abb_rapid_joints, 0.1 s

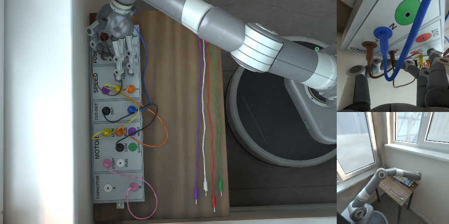R joints 26 45 -37 72 43 97 146, 670 -384 68, 60 37 -71, -39 91 14, 4, tips 0 -16 158, 30 97 176, 0 12 161, -30 97 175. Torso joints 506. Base. Camera 614 12 1373, -4 -11 -99, -90 43 -1
MoveAbsJ [26.0,45.1,-37.4,71.8,43.1,96.5,146.2], vmax, fine, tool0;
g_MoveTo 4.3;
Set_thumb [0.0,-15.6,157.9];
Set_index [30.3,97.2,175.6];
Set_middle [0.0,12.1,160.9];
Set_ring [-30.3,96.6,175.3];
Set_torso [506.2];
Set_base [0.0,0.0,0.0];

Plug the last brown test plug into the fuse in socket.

MoveAbsJ [25.9,45.6,-37.1,72.0,43.1,96.4,146.3], vmax, fine, tool0;
g_MoveTo 0.0;
Set_thumb [0.0,7.3,142.4];
Set_index [30.3,95.2,176.2];
Set_middle [0.0,-22.5,133.7];
Set_ring [-30.3,94.2,176.2];
